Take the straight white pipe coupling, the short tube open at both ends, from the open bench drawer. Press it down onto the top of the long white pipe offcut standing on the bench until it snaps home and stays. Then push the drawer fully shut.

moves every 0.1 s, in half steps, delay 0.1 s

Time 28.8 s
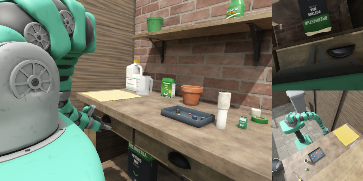C510 R461596472568544558435500576040e419510411

R443488452495500505537e430470467
R458488461495502505530e445476477
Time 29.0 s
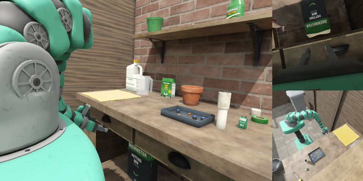C510 R455594466567547558435500576077e412507408

R470494475e466486484
R486496488
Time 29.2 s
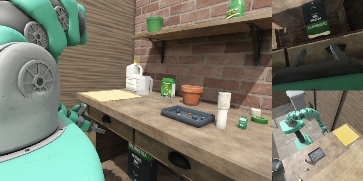C510 R452594463567549556436500577080e408505406

R492498497
hold
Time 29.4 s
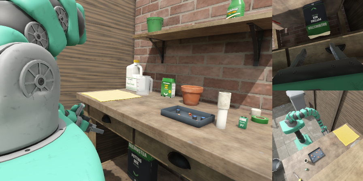C510 R451594463567549556436500577080e407505405

hold
hold
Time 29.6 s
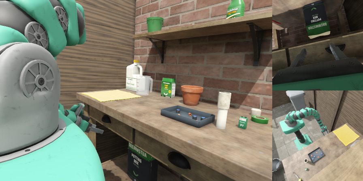C510 R451594463567549556436500577080e407505405

hold
hold
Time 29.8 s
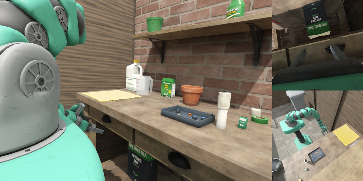C510 R451594463567549556436500577080e407505405

hold
hold
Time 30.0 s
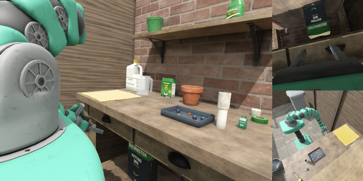C510 R451594463567549556436500577080e407505405

hold
hold
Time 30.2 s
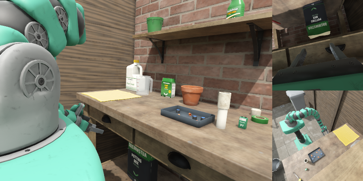C510 R451594463567549556436500577080e407505405

done
